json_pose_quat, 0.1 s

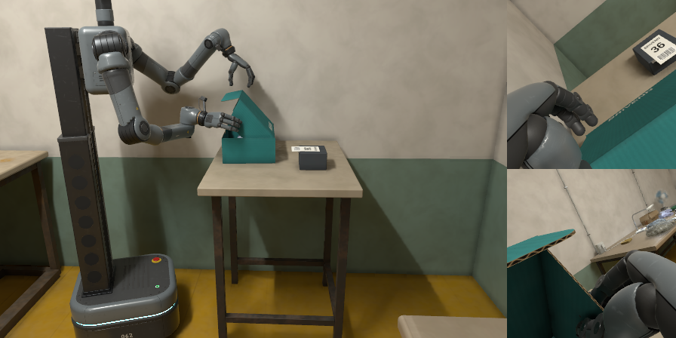R 540 -112 977, 94 -3 -35, 6 -97 24, 0, tips 17 37 124, 24 54 124, 6 52 123, -13 57 120. L 597 87 1121, -9 2 -100, -96 27 9, 64, tips 16 -7 124, 27 -87 125, 6 -87 124, -16 -87 121. Base. Camera 210 -1752 1318, 22 92 -31, 97 -24 -1
{"right": {"position": [0.540, -0.112, 0.977], "rotation": [0.081, 0.817, 0.095, 0.563], "gripper": 0.000, "thumb": [0.017, 0.037, 0.124], "index": [0.024, 0.054, 0.124], "middle": [0.006, 0.052, 0.123], "ring": [-0.013, 0.057, 0.120]}, "left": {"position": [0.597, 0.087, 1.121], "rotation": [0.030, 0.605, -0.795, -0.032], "gripper": 0.064, "thumb": [0.016, -0.007, 0.124], "index": [0.027, -0.087, 0.125], "middle": [0.006, -0.087, 0.124], "ring": [-0.016, -0.087, 0.121]}, "base": [0.000, 0.000, 0.000]}

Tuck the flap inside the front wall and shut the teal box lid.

{"right": {"rotation": [0.081, 0.817, 0.096, 0.563], "thumb": [0.017, 0.045, 0.121], "index": [0.023, 0.047, 0.122], "ring": [-0.014, 0.057, 0.120]}, "left": {"position": [0.600, 0.078, 1.122], "rotation": [0.033, 0.581, -0.812, -0.052], "thumb": [0.016, -0.007, 0.123]}}
